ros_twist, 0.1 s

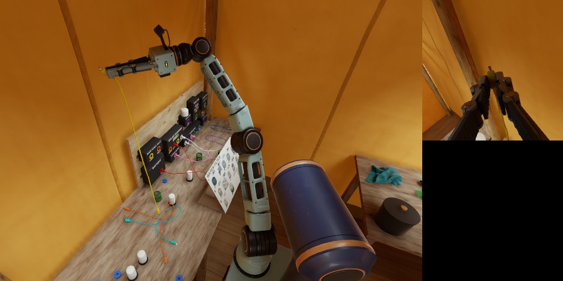R 576 -23 932, 68 72 -15, 73 -68 0, 12. Base. Camera 57 454 1184, 29 -73 -61, -91 -40 5

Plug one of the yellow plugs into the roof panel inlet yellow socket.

twist: {linear: {x: 0.000, y: 0.000, z: 0.000}, angular: {x: 0.00, y: 0.00, z: 0.00}}
gripper: {position: 0.000}
cmd_vel: {linear: {x: 0.000, y: 0.000}, angular: {z: 0.00}}
